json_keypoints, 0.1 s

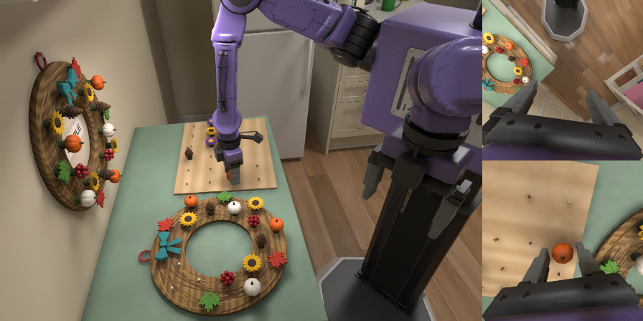R 302 -460 41, 0 0 -100, 37 93 0, 52. L 383 55 362, 0 0 -100, 0 100 0, 94. Base. Camera 769 146 738, -49 -59 -64, -74 67 -5
{"right": {"points": [301.8, -460.0, 160.8, 288.1, -493.7, 40.9, 315.0, -426.7, 40.7]}, "left": {"points": [382.8, 54.7, 481.5, 382.7, 111.6, 361.5, 382.9, -2.4, 361.6]}, "base": [0.0, 0.0, 0.000]}

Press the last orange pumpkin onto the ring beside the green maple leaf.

{"right": {"points": [300.9, -459.9, 161.6, 294.7, -475.0, 41.6, 306.7, -445.1, 41.6]}, "base": [0.0, 0.1, 0.000]}
